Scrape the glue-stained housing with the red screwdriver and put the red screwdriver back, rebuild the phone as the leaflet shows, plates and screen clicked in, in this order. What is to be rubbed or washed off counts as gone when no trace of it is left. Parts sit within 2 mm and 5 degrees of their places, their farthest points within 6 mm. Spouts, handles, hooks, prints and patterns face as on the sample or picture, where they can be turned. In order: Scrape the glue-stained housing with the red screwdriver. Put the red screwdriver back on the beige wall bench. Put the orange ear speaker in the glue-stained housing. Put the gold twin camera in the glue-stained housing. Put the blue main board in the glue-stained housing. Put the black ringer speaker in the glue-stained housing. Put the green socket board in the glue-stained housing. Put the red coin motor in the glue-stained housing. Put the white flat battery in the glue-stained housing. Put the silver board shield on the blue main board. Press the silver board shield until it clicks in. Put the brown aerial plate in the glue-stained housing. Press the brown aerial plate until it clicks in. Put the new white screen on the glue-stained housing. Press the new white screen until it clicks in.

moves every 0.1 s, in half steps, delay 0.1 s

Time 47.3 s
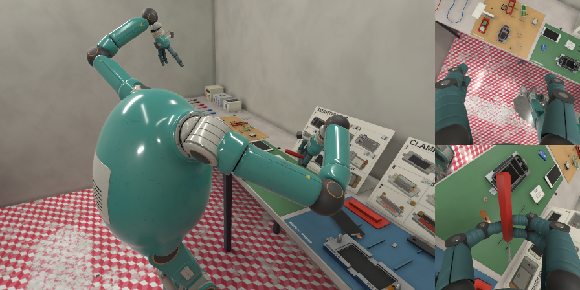C524 R588618473477585548524457587010t500485629i512512630m488512630e571592383 L442536588531590530571499429126t500575645i512426647m488426647e371525540

R557498449465458466500
R559506448462456470500
R556520452461456472500
R546550459467462479500
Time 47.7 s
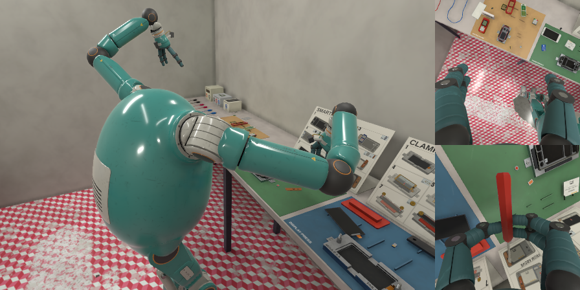C524 R602620461489598517487481597010t500485629i512512630m488512630e575582388 L442536588531590530571499429126t500575645i512426647m488426647e371525540

R534580470475472486500
R518600482486484494500
R506602495
R499594498
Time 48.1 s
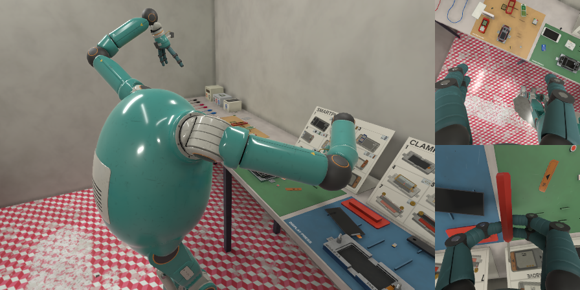C524 R608637455496600500469499595010t500485629i512512630m488512630e574588390 L443536588531590530571499429126t500575645i512426647m488426647e371525540

R497582499
R498558501
R501534502
R500516500
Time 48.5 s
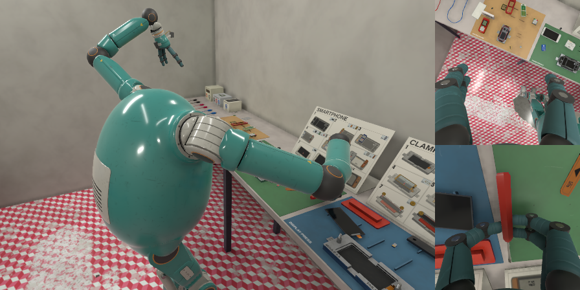C524 R608652455496600500469498595010t500485629i512512630m488512630e572594391 L443536588531590530571499429126t500575645i512426647m488426647e371525540

Rt500518486i500488495m500487494
hold
hold
R500502500499500498500
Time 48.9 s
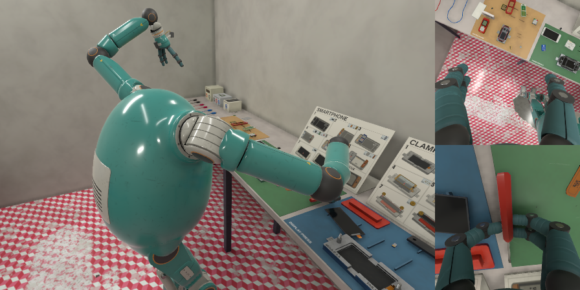C524 R608654455496600501469498595010t500486629i512512630m488512630e572594391 L442536588531590530571499429126t500575645i512426647m488426647e371525540

R500506500
R500510500
R500512500
R498512501
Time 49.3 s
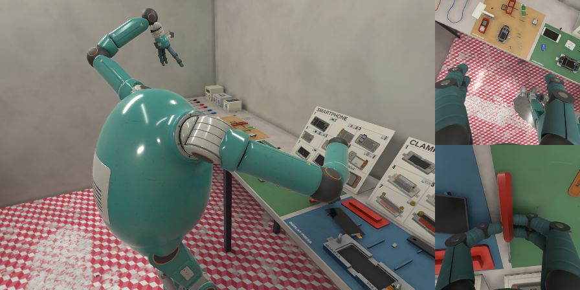C524 R608655455497600500469499595010t500486628i512513630m488513630e571595391 L442536588531590530571499429126t500575645i512426647m488426647e371525540

R500500500
hold
hold
hold
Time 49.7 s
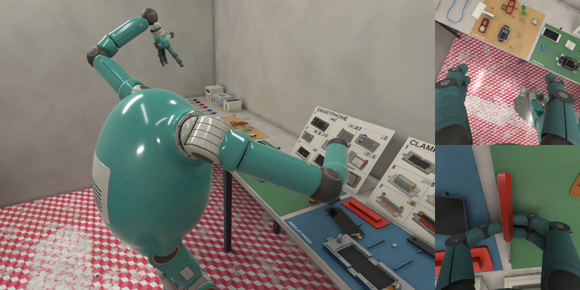C524 R608655455497600500469499595009t500486628i512513630m488512630e571595391 L443536588531590530571499429126t500575645i512426647m488426647e371525540

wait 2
Rt500514490i500489494m500489494
Rt500506496i500495498m500495498
Rt500499500i500501500m500500501
Rt500498500i500502500m500502500
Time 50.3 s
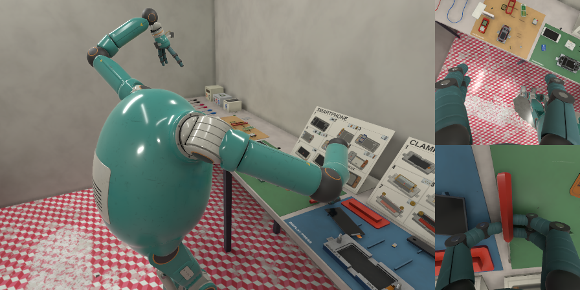C524 R608655455497600500469499595011t500485629i512513631m488513630e571595391 L442536588531590530571499429126t500575645i512426647m488426647e371525540

Rt500498499i500503500m500503500
Rt500497499i500504500m500504500
Ri500503500m500504500
Rt500499500
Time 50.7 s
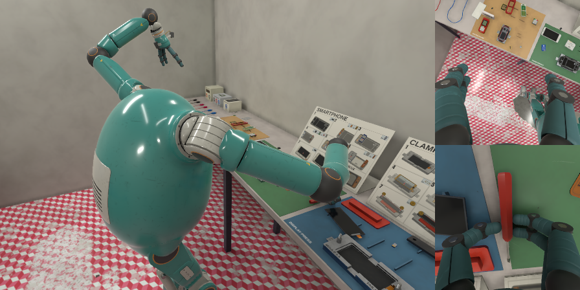C524 R608655455497600500469499595017t500481628i512516631m488515630e571595391 L442536588531590530571499429126t500575645i512426647m488426647e371525540

Rm500503500
Rm500502501
hold
Rm500500501
hold
R500500500t500502501i500499500m500498501
R500490500t500502500i500498499m500499500
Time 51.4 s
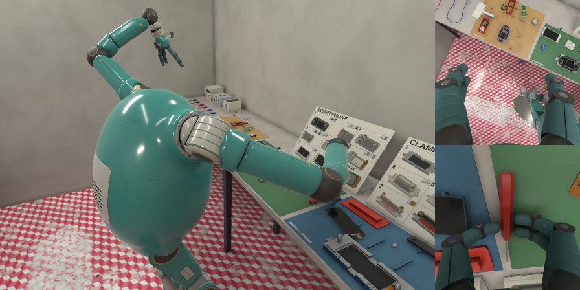C524 R608655455497600500469499595020t500481628i512517631m488518630e571595391 L442536588531590530571499429126t500575645i512426647m488426647e371525540

R499478498t500506498i500495498m500496498
R500454500t500509496i500492497m500493497
R499434503502496499500t500507497
R494418510511486495500t500496503i500503502m500502502
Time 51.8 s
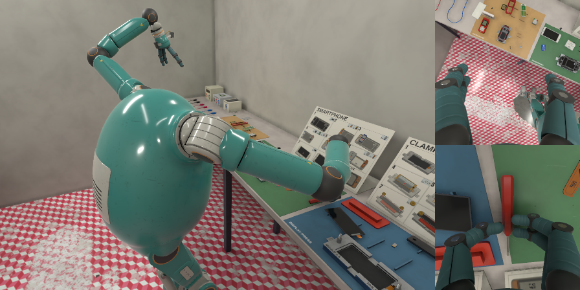C524 R608648455497600500468499595007t500488626i512512628m488513628e573591390 L443536588531590530571499429126t500575645i512426647m488426647e371525540

R484416517518472491500
R477436525524460486500t500494503
R471466530529454483500
R468488534529450478500i500501500
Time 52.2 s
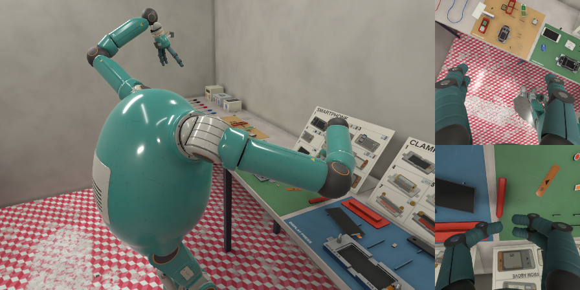C524 R604633460504599515447490584015t500483630i512515631m488515631e573588382 L442536588531590530571499429126t500575645i512426647m488426647e371525540

R469496536526448476500
R469500536521448476500
R468502539519446475500
R464502540510444475500
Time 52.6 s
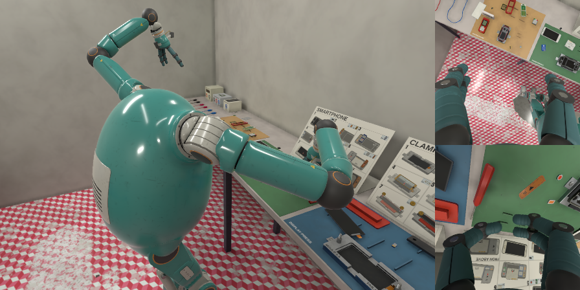C524 R597632468512593535417490555016t500483630i512516631m488516631e570590376 L443536588531590530571499429126t500575645i512426647m488426647e371525540

R463502543502442477500
R464498545495442480500
R464498545488442481500
R466500544479442486500
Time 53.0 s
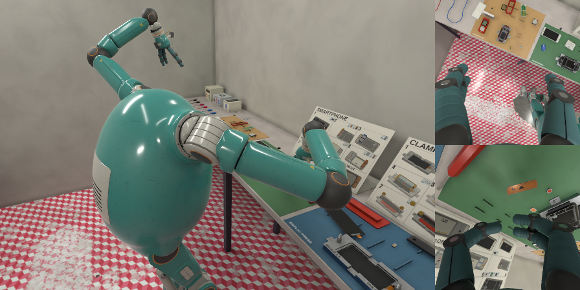C524 R589632477511591540401505515016t500483630i512516631m488516631e572590383 L442536588531590530571499429126t500575645i512426647m488426647e371525540

R466500544474444488500
R468498543469446491500
R470500542465448493500
R471508541465448497500
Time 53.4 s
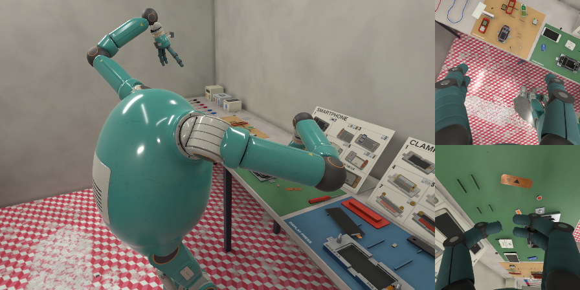C524 R582632486505597523405512472016t500483630i512516631m488516631e575586402 L443536588531590530571499429126t500575645i512426647m488426647e371525540

R472522539467450501500
R477542530474460502500
R485558519483474502500
R493554508492486502500
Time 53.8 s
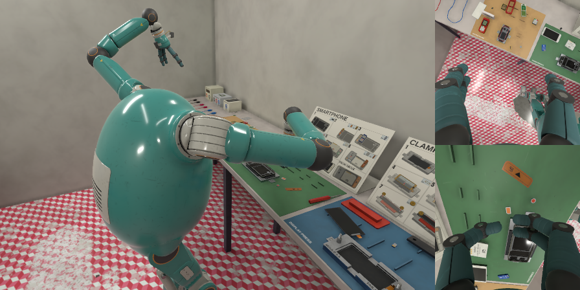C524 R577639493500600502419502441016t500483630i512516631m488516631e572586419 L442536588531590530571499429126t500575645i512426647m488426647e371525540

R497536504
R500518500500500500500
hold
hold
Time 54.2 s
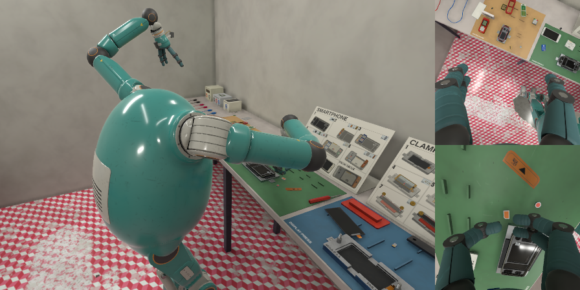C524 R576646494500600500422500438016t500483630i512516631m488516631e571588420 L443536588531590530571499429126t500575645i512426647m488426647e371525540

R500504500500502500500
R500510500500504500500
R500522500
R503530501
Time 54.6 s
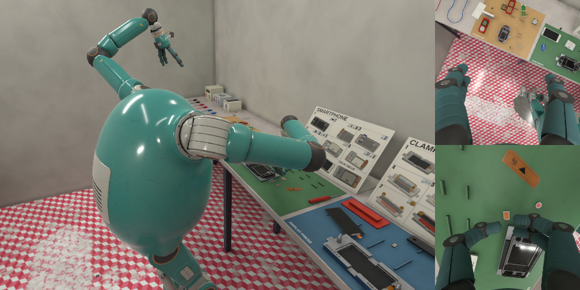C524 R576647494500600500420500439016t500483630i512516631m488516631e571589420 L442536588531590530571499429126t500575645i512426647m488426647e371525540

R501532502499502498500
R500532500
R499526498
R500516500
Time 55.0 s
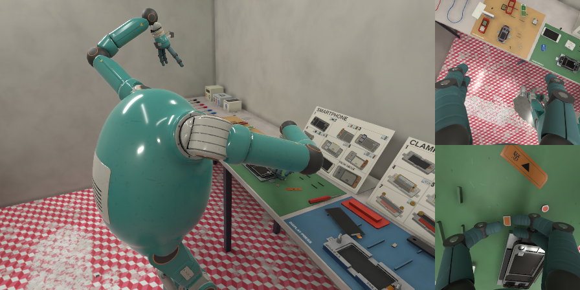C524 R577654494500600499420500440016t500483630i512516631m488516631e570592420 L442536588531590530571499429126t500575645i512426647m488426647e371525540

hold
hold
hold
Rt500506500i500495500m500495500
hold
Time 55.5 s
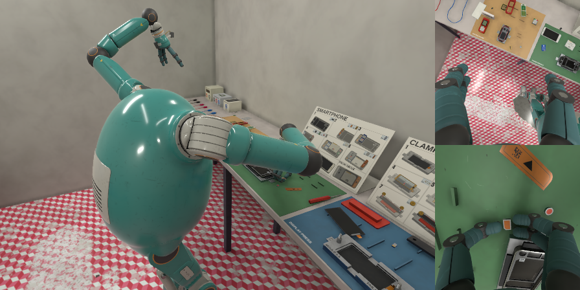C524 R576655494500600499420500440016t500483630i512516631m488516631e569592421 L442536588531590530571499429126t500575645i512426647m488426647e371525540

Ri500495500m500495500
Rt500504500i500495500m500495500
Rt500500499i500499499m500499499
Rt500501498i500499498m500498498
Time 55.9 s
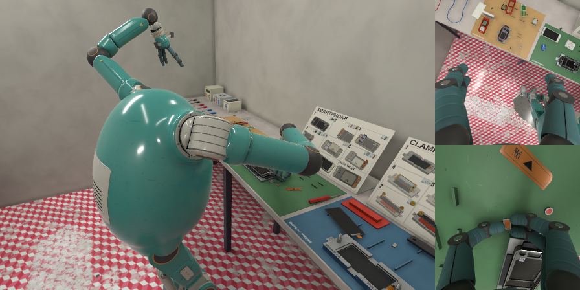C524 R577655494501600500420500440006t500488630i512511631m488511631e569592421 L442536588531590530571499429126t500575645i512426647m488426647e371525540

Rm500499498
Rt500503499i500498500m500498500
Rm500498500
hold
hold
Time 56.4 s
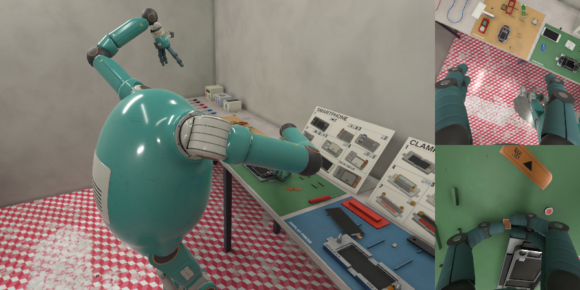C524 R577655494500600499420500440006t500487629i512511631m488511631e569592421 L442536588531590530571499429126t500575645i512426647m488426647e371525540

R500490500
R499476498
R500448500503500501500
R497428504504504500500
R490414512513518503500
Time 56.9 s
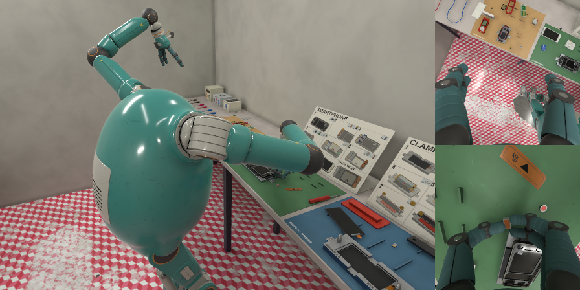C524 R576645494501600501419501441006t500488630i512511631m488511631e571588419 L443536588531590530571499429126t500575645i512426647m488426647e371525540

R479418520522534504500
R472442525530546507500
R465474529537550511500
R464492531537554515500
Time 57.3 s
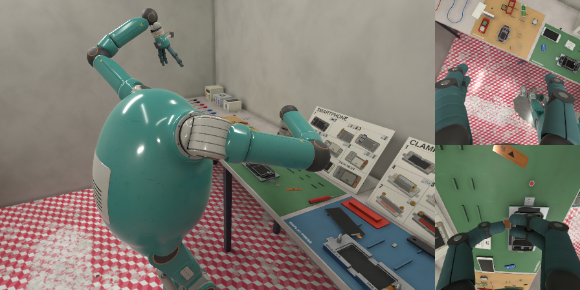C524 R571633499499598519407506464006t500488630i512511631m488511631e573589413 L442536588531590530571499429126t500575645i512426647m488426647e371525540

R462498532532556520500
R460502536524556526500
R459502539517558529500
R458502541508560529500
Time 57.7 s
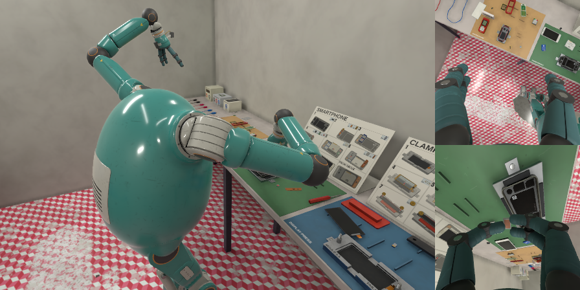C524 R563632507497591541400494506006t500488630i512511631m488511631e569598412 L443536588531590530571499429126t500575645i512426647m488426647e371525540

R456500542497558530500
R456500542487558527500
R459498543476558523500
R461498542468556516500
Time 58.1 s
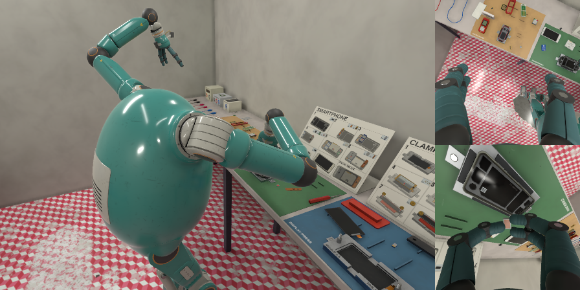C524 R554632516495592539415476547006t500488630i512511631m488511631e564600425 L443536588531590530571499429126t500575645i512426647m488426647e371525540

R460500540462556510500
R462506539462556504500
R464518536462552501500
R471538528470542499500
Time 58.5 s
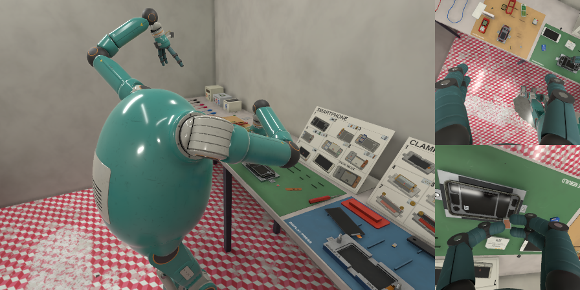C524 R546633524499599513445488582006t500488630i512511631m488511631e554594448 L442536588531590530571499429126t500575645i512426647m488426647e371525540

R480556519479530499500
R491552509490516498500
R499534503
R502516499
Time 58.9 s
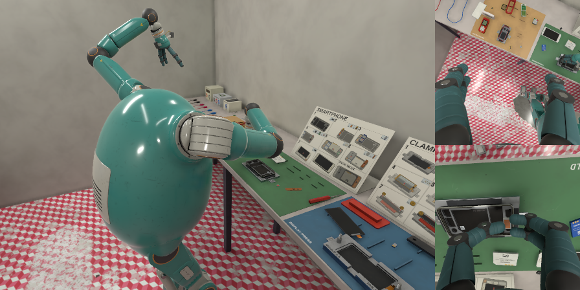C524 R542644527501600500461500592006t500488630i512511631m488511631e547595454 L443536588531590530571499429126t500575645i512426647m488426647e371525540

R500506500
hold
hold
R500504500
R498510501500498500500
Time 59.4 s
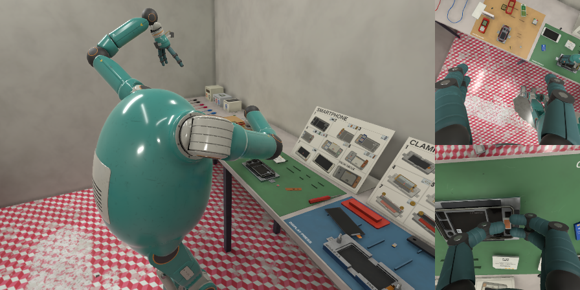C524 R542645527501600501461500592006t500488630i512511631m488511631e547596453 L442536588531590530571499429126t500575645i512426647m488426647e371525540

R499520503501498502500
R499524503501498502500
R498522501
R498514501
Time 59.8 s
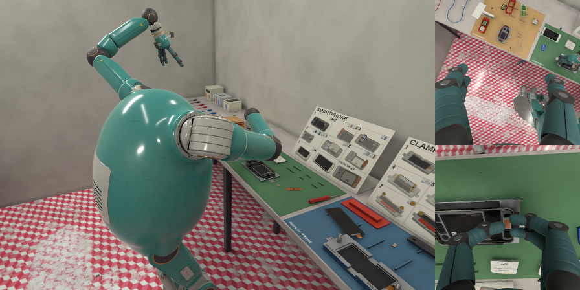C524 R542649528500600501460499592006t500488630i512511631m488511631e546597453 L443536588531590530571499429126t500575645i512426647m488426647e371525540

hold
R500502500
hold
hold
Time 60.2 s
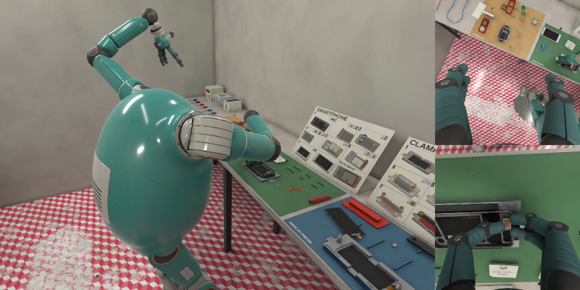C524 R542650528500600501460499592006t500488630i512511631m488511631e546597453 L442536588531590530571499429126t500575645i512426647m488426647e371525540

hold
R502500499500502500500
hold
R500502500501502502500
R500502500
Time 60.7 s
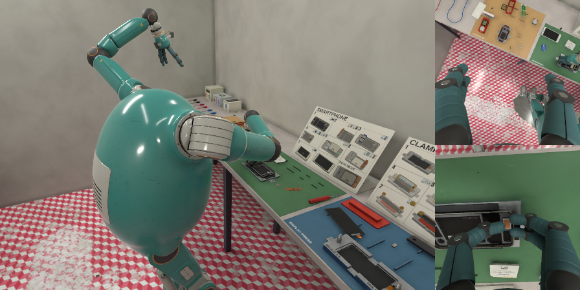C524 R542650528500600501461499592006t500488630i512511631m488511631e546598453 L442536588531590530571499429126t500575645i512426647m488426647e371525540

R500500500498502501500
hold
hold
Rt500502499i500498499m500498499
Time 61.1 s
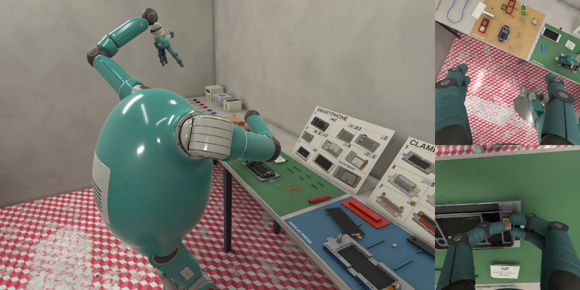C524 R542650528499600500462499592006t500488630i512511631m488511631e546597453 L443536588531590530571499429126t500575645i512426647m488426647e371525540

Rt500501500i500499500m500499500
Rt500499500i500501500m500501500
Rt500498500i500503500m500503500
Rt500497500
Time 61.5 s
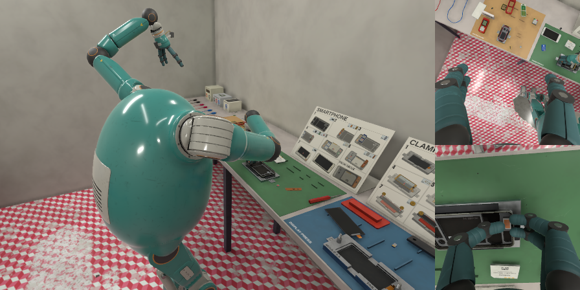C524 R542650528499600500462499592008t500487630i512512631m488511631e546597453 L442536588531590530571499429126t500575645i512426647m488426647e371525540

hold
hold
hold
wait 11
R500490500 L504510503t500492500i500509500m500509500
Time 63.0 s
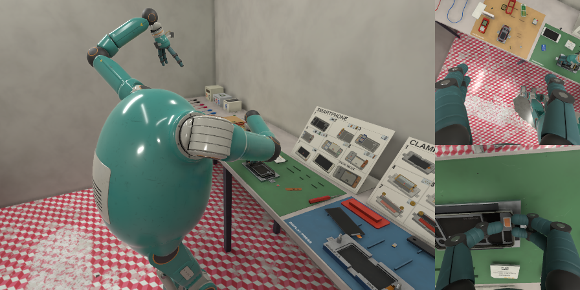C524 R542650528499600500462499592012t500484630i512514631m488514631e546597453 L442536588531590530571499429126t500575645i512426647m488426647e371525540

R501474497 L510522506498500501500t500488500i500512500m500512500
R504450494502502499500 L518542513t500489500i500511500m500511500
R506434486504504500500 L526562521496500502500t500491500i500511500m500511500
R520430461513510500500e554490448 L532576524495500503500t500493500i500511500m500511500
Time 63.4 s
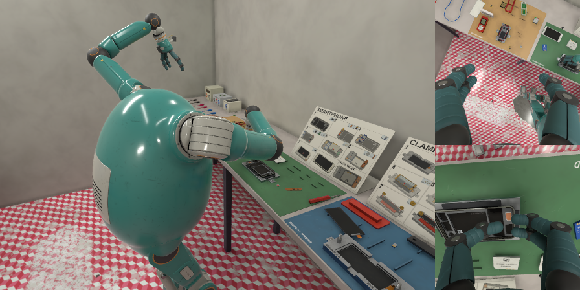C524 R543640526500600502463498593012t500484630i512514631m488514631e549595452 L446545591530591528571498429105t500562646i512440647m488440647e371525540

R531440433521516503500e575500409 L539586528495502503500t500494500i500511500m500511500
R540462410527522504500 L539590529495502503500t500494500i500511500m500511500
R545484402530526505500 L539590528496500502500t500494499i500511496m500511496
R545494397530526507500 L537590529496500502500t500493499i500511492m500511492
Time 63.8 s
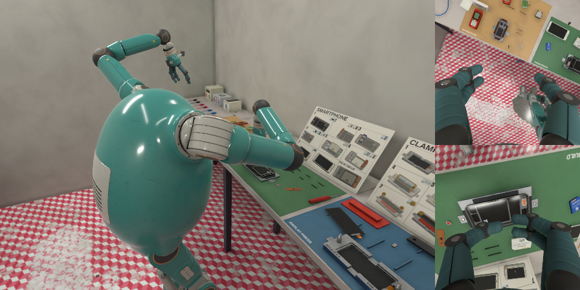C524 R550631509500598522478479595012t500484630i512514631m488514631e563600428 L455564597528593524570497429082t500554646i512454646m488454646e375527546

R545496399528526506500 L537588529496500502500t500492500i500513486m500513486
R545496399523526506500 L539590529496500502500t500491497i500512488m500512488
R545496399516526505500 L539592529496500502500t500491494i500511492m500511492
R543496402509526504500 L539590528495500503500t500491490i500510497m500510497
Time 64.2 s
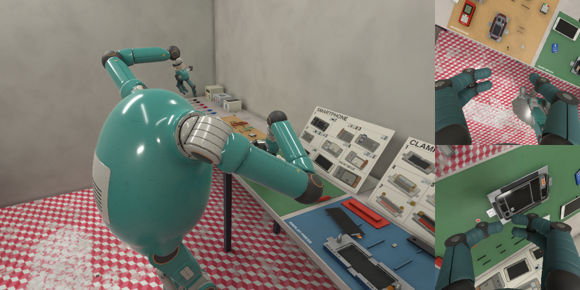C524 R561630485503592539499461592012t500484630i512514631m488514631e565607397 L464586604527594520570496429053t500541641i512472631m488472631e382531555

R544496404504526503500 L538588530496500504500t500487487i500509499m500509499
R545496403500526500500 L539590529495502507500t500489490
R545496402498526501500 L539590529492500511500t500492494i500506499m500506499
R544496400497526499500 L539592529489500514500t500495498
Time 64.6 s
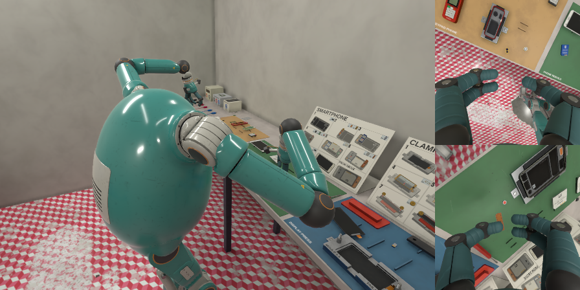C524 R570629466509592539515460590012t500484630i512514631m488514631e563604375 L471603609522596516570496429033t500529630i512479631m488479631e393542566

R545496402497526499500 L540590531488500517500t500495500i500503500m500503500e576566545
R545496403497526499500 L539590529488500517500t500494500e584562538
R545496402497526499500e463476418 L541590529488500517500t500493500
R544496400497528499500 L536594527489500519500
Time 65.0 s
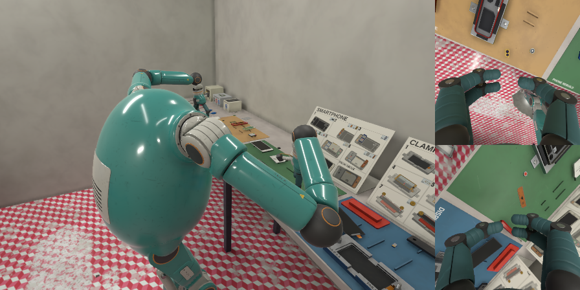C524 R579628445517592536532461586012t500484630i512514631m488514631e556599355 L480623616510599506570497429023t500523629i512482631m488482631e411556574

R543496402499528498500 L531592522490500516500t500499499i500502499m500502499
R539496413499524498500 L521584516494500510500t500497498i500504498m500504498
R534496425498520496500 L512576510496500506500t500499500i500501500m500501500
R524498445499514498500 L504556504t500496499i500503499m500503499
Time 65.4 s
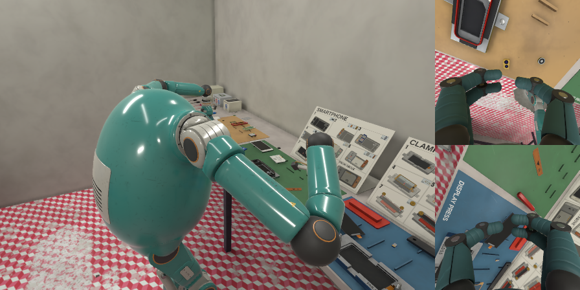C524 R588626424525592531547461579012t500484630i512514631m488514631e547594341 L485643619500600499570499429018t500519629i512484630m488484630e426569576

R514500466499510498500 L501534502t500499501i500498501m500498501
R506500486 L498516501t500500501
hold
R500500500
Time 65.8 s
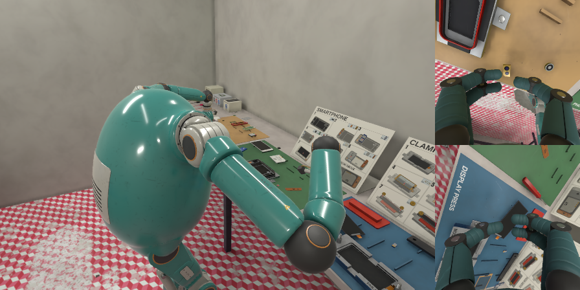C524 R590626421526592530549460577012t500484630i512514631m488514631e544593338 L485646619500600500570500429018t500518629i512483630m488483630e427571575

R500500500
hold
L500504500
L500510500
L498520501
L496528502501500502500
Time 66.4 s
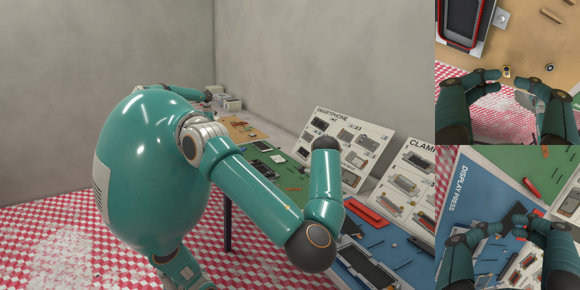C524 R590626421526592530549461577012t500484630i512514631m488514631e544593338 L485647620500600500570500429018t500518629i512483630m488483630e427572575

L496532502
L499532503
L500524500
L500514500
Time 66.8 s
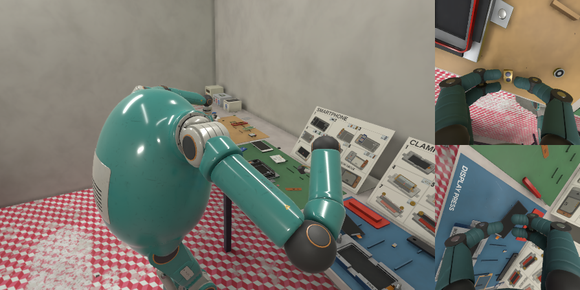C524 R590626421526592530549461577012t500484630i512514631m488514631e544593338 L484654620500600500570500429018t500518629i512483630m488483630e429575575

L500506500
hold
hold
L500502500
L498504501
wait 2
